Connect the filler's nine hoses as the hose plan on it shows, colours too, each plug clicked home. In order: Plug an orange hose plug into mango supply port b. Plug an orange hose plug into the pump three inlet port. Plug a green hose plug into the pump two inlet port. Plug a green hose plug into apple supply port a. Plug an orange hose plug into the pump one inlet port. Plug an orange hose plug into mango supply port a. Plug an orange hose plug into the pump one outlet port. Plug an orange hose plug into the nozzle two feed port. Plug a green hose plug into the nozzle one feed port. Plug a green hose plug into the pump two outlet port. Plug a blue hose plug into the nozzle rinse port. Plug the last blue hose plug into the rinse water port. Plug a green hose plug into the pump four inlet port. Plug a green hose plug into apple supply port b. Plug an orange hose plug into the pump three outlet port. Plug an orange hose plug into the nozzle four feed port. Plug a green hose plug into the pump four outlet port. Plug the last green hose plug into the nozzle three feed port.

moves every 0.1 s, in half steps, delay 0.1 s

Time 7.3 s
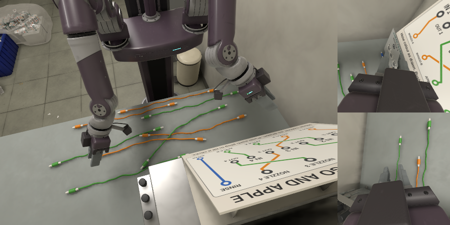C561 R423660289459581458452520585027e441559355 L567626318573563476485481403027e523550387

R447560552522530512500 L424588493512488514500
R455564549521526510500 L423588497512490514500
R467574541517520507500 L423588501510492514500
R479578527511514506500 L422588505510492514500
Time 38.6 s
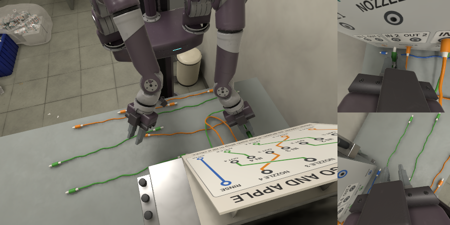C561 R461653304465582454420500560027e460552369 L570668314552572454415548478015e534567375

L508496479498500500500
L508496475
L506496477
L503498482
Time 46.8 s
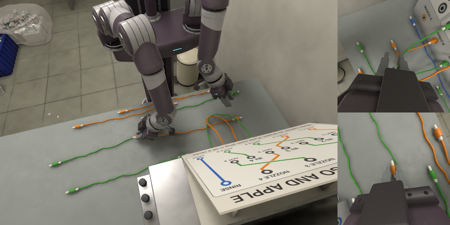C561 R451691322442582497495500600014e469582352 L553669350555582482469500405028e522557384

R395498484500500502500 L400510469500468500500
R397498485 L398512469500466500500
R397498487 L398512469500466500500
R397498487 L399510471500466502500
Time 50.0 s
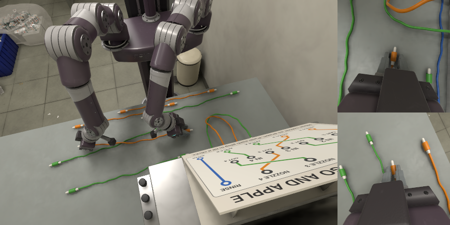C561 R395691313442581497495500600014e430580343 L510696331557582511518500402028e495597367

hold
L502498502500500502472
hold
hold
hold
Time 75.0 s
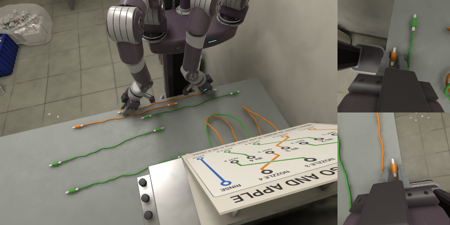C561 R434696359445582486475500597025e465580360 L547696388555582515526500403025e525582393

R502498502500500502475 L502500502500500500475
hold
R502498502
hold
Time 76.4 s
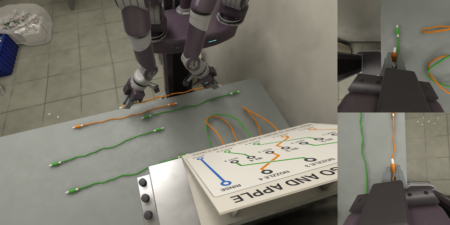C561 R445676353448582475457500590014e476560370 L550678380559581503500504400014e530567398

R581458453500468498500 L534474443505540495500
R581458455500468498500 L534474445505540495500
R581456455500468498500 L534474445505538497500
R581456455500468500500 L534474445505538497500
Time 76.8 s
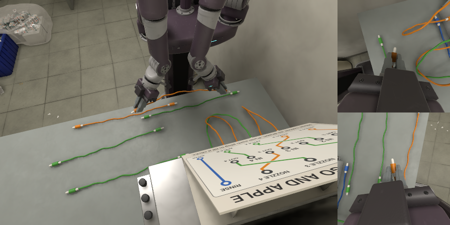C561 R461667343455582464438500578014e486552376 L557673368560579490474508404014e536564397

R583458455500468500500 L534474443505540497500
R583458455500468498500 L534474443505540495500
R583456455498468498500 L534474443505538495500
R583456455498468498500 L532474445505538497500
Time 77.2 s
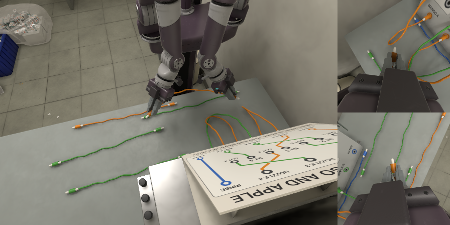C561 R478659334464582455422500563014e491546383 L564668356558578477449513415014e542560396

R583456455500468500500 L532474445505538497500
R583456455500468500500 L532474445505540497500
R583458455500468500500 L532476445505538497500
R580458457498468498500 L532474445505538497500
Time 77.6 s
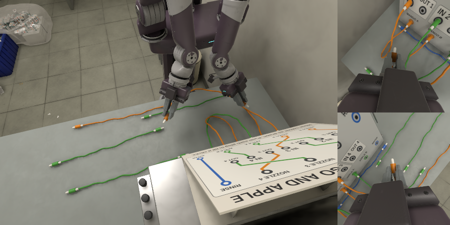C561 R495650325474582449410499544014e495543387 L570663345552578466428518433014e550557396

R580456457498468498500 L532474445505538497500
R580454457498468498500 L532474445505540497500
R575458462500470500500 L531484446505538497500
R564466468500474500500 L532500445505536497500
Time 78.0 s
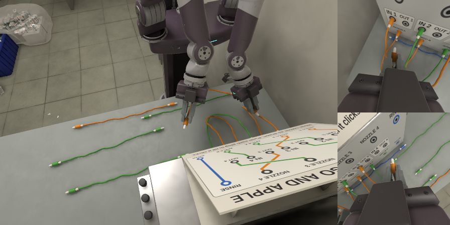C561 R511642316487582444403500523014e497543389 L577658333542579456413522456014e558555396

R544476477498482500500 L531524446503532496500
R520488489 L528546452503526496500
L523548459502518498500
L517530462500510500500
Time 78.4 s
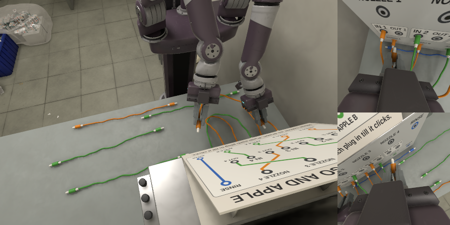C561 R517639312491582443401500515014e498543389 L583666322536580451407525473014e564562389

R499498504 L511514471498506500500
L505504483
L501502492
hold
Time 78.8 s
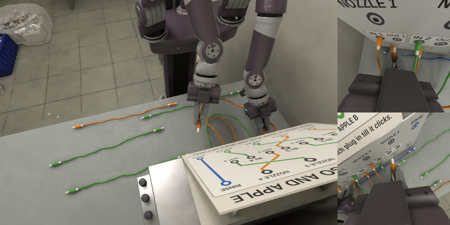C561 R517639313491582443401500515014e498543389 L585668318534579450406525475014e566566386

L500498502
hold
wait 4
R497498504
hold
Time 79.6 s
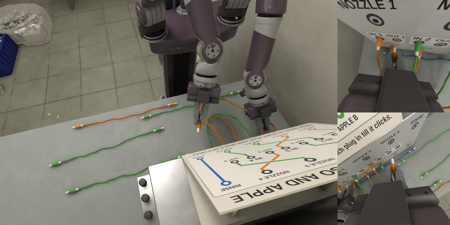C561 R517639313491582443401500515014e498543389 L585668318534579449406525475014e566566386

L497498504
hold
hold
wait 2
L504498489502500500500
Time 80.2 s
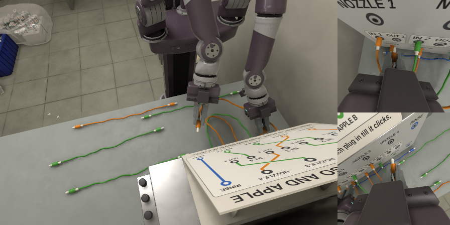C561 R517639313491582443401500515014e498543389 L584668318534579449406525475014e565566386

L506498477504500501500
L506500475
L506498479
L505498481
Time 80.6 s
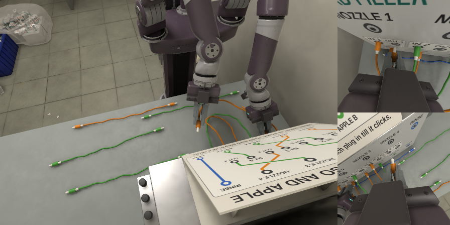C561 R517639313491582443401500515014e498543389 L585668313534580451406525476014e566568384

L505496481
L505498481498500500500
L506496477496500499500
L508496475494500499500
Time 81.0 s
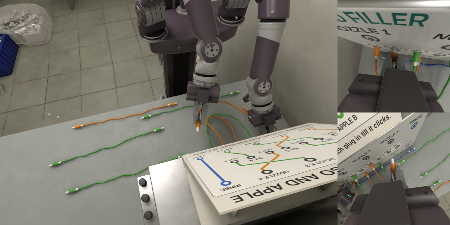C561 R517639313491582443401500515014e498543389 L586668310534581451406525476014e567570382

L509496471
L509494473
L505492481
R500502498502498500500 L505492481498502500500
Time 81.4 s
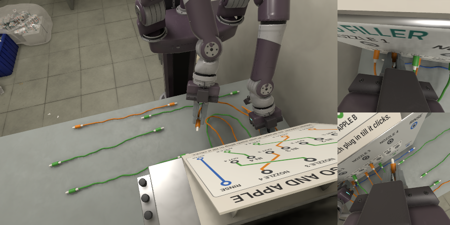C561 R517639313491582443401500515014e498543389 L586668309534580451406525476014e567570382

L505490481500502500500
R500500498 L504492487
L503494492
L500496498
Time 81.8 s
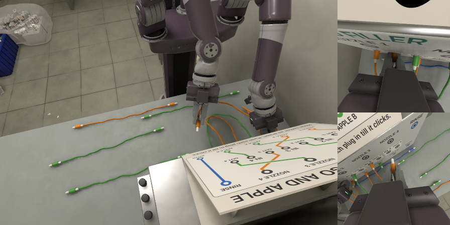C561 R517639313492582443401500514014e498543388 L587668309533582453406524477014e567570382

L499496504
hold
hold
L499498504
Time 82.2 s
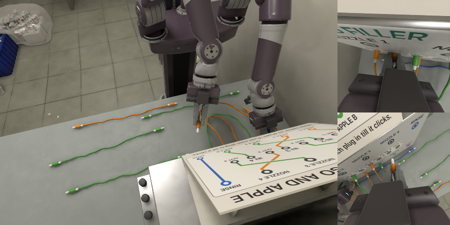C561 R517639312492582444401500514014e497543389 L587668309533581451406524476014e567569382

hold
hold
hold
hold
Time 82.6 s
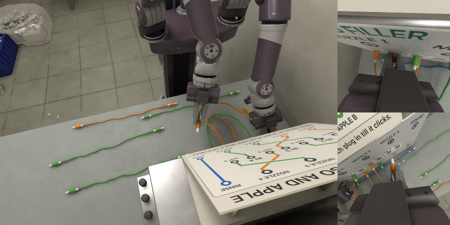C561 R517639313492582443401500514014e497543389 L587668309533581451406524476014e567569382

hold
L499496506
hold
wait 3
L499496506500498500511
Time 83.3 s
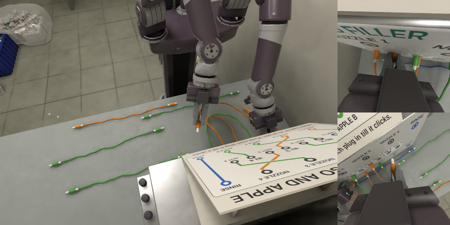C561 R517639313492582443401500514014e497543389 L587668309533581451406524476014e567569382

hold
hold
hold
L500500502
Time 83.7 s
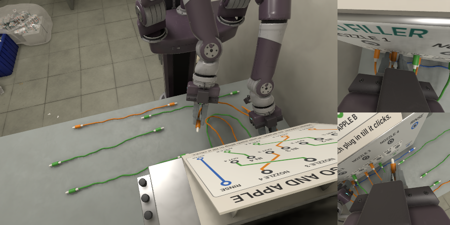C561 R517639313492582443401500514014e497543389 L586668309534581451406524476025e567569382

L499498504
L494488509
L488470520498498500500
L482450533498494500500
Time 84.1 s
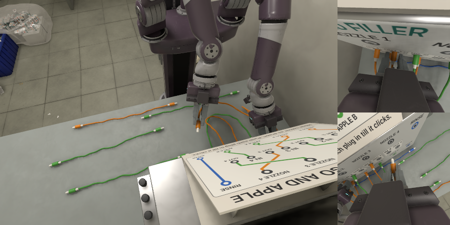C561 R517639313492582443401500514014e497543389 L586667310534581451406524476025e566567384

L481434552498490502500
L491428567497484504500
L510436583497476506500
R510498504 L529450592495472505500
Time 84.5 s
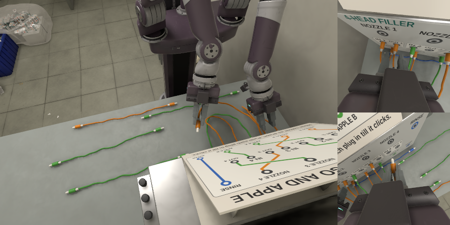C561 R517639313492582444401500514014e497543389 L583654321536580452408522467025e564553395

R531498509499494504500 L541456596495470505500
R554500515499488508500 L544460599495468505500
R580500520498482510500 L544460599495466507500
R593500524500478512500 L544460599495466507500
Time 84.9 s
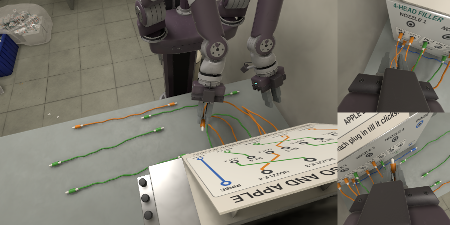C561 R525639315491581443401496509014e503544389 L591645340542580457416516448025e567543409

R601500525500476514500 L544460599497468506500
R603500526500476514500 L544460599497468506500
R603500526498476512500 L542460598495466505500
R598502523498476512500 L542460598495466505500
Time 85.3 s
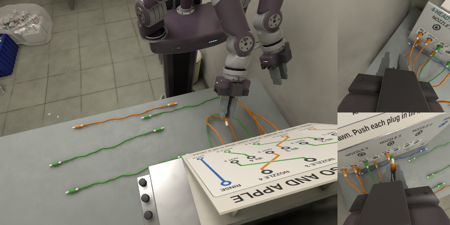C561 R546640319492581441401485493014e514549391 L600636360547580463429510430025e569535425

R589510515500478512500 L542460600495468505500e500480593
R569524499500480510500 L540460598495468505500e496486597
R536542478499486508500 L539460596495468505500e490492594
R508546463497490504500 L534462587497470506500
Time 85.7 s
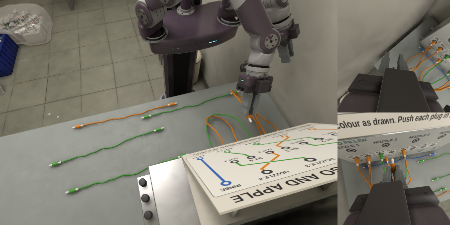C561 R563643321494580440405477478014e523558390 L608629380551581470446503416025e568531446

R499534459 L527470569499476504500
R498516465 L516480547500482502500
R499504480 L508490524
R498500489500500500500
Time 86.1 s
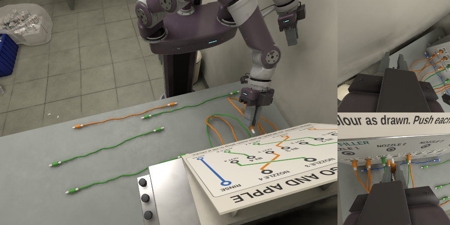C561 R564650314495579439406475476014e524563385 L613624392552582476459500409025e565531455

L499498504
hold
hold
hold
hold
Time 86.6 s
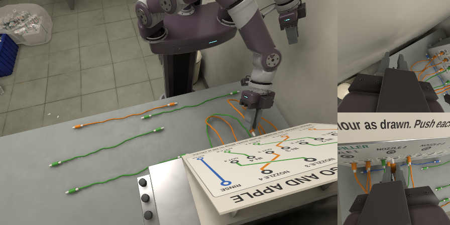C561 R564650313495579439406475476014e524563385 L614624393553582477460500409025e565531455

hold
hold
L498496502
L496496499
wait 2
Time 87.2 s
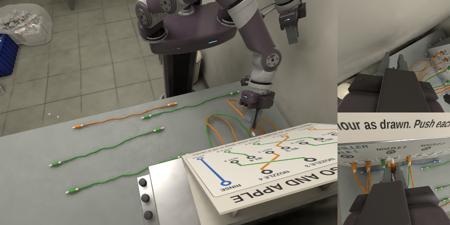C561 R564650313495579440406475476014e524563385 L613623392553582477460500409025e565531455

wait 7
R498496500
R500496490
R503496480502500500500
R504496478
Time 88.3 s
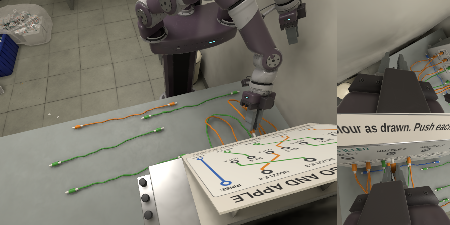C561 R564650310494580440406475476014e525565383 L613623392553582477460500409025e565531455

R503496480
R503496482
R503496482
R503496480496498497500
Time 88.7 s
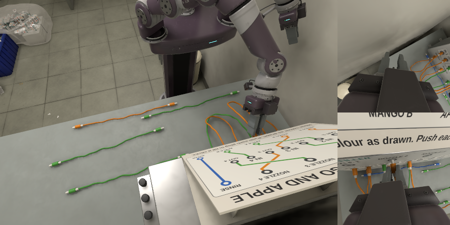C561 R565650307494580441406475475014e525568381 L613623393553582477460500409025e565531455

R504496476
R504494474494500499500
R505494470
R504494474
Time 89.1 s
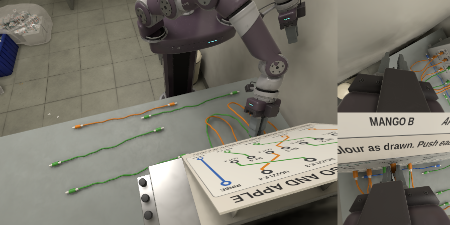C561 R566650305494580441406475475014e526570380 L613623393553582477460500409025e565531455

R504492478496498497500
R504490478498498498500
R501488480
R500490486
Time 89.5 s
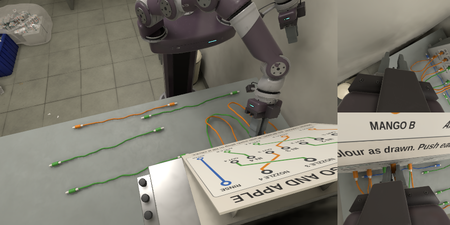C561 R566650305494582443406475475014e525570379 L613623393553582477460500409025e565531455

R499494492
R498496498494500499500
R496498501
R495498503
